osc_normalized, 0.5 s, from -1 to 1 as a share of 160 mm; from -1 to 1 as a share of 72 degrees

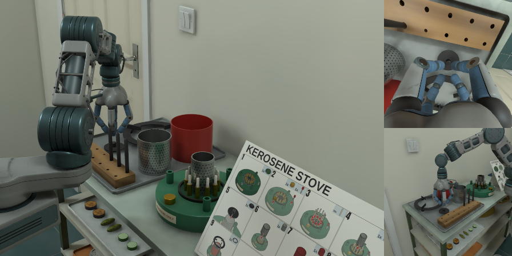R 556 157 84, 0 0 -100, 71 70 0, 28, tips 0 -24 158, 23 0 157, 0 23 157, -23 0 157. Camera -438 -1031 752, 70 59 -40, 65 -76 2

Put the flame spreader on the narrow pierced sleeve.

[-0.006, 0.003, -0.272, 0.000, 0.000, 0.000, 0.66, 0.000, 0.000, 0.000, 0.000, 0.000, 0.000, 0.000, 0.000, 0.000, 0.000, 0.000, 0.000]
